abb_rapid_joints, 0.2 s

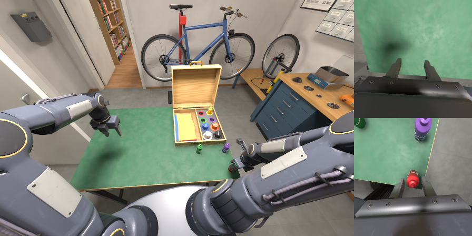R joints 65 6 12 140 -23 16 -40, 219 -385 931, 14 2 -99, 12 -99 0, 44. L joints -21 24 -24 95 -12 62 -4, 467 239 1073, 0 1 -100, -15 -99 -1, 58. Torso joints 585. Base. Head -12 48. Camera 49 -17 1597, 65 -14 -74, -21 -98 0
T_ROB_R: MoveAbsJ [64.9,5.8,12.3,139.6,-22.9,15.6,-40.0], vmax, fine, tool0;
T_ROB_R: g_MoveTo 43.6;
T_ROB_L: MoveAbsJ [-21.2,24.4,-24.2,95.4,-12.0,62.1,-3.9], vmax, fine, tool0;
T_ROB_L: g_MoveTo 57.8;
Set_torso [584.7];
Set_base [0.0,0.0,0.0];
Set_head [-11.9,48.0];

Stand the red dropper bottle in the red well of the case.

T_ROB_R: MoveAbsJ [67.3,8.7,14.4,139.7,-30.8,13.4,-33.0], vmax, fine, tool0;
T_ROB_L: MoveAbsJ [-21.2,24.4,-24.3,95.5,-12.0,62.0,-3.9], vmax, fine, tool0;
Set_base [0.0,0.1,0.0];
